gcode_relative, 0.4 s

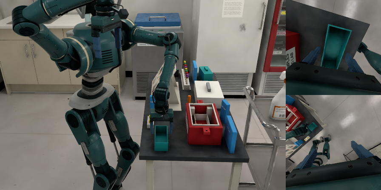R 345 -335 571, 0 0 -100, 0 -100 0, 110. L 414 -44 65, 0 0 -100, -90 -45 0, 82. Base. Camera 915 -1107 880, -44 77 -46, 88 48 -2

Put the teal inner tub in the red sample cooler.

T2 G91 G1 X-0.2 Y-0.4 Z-8.0
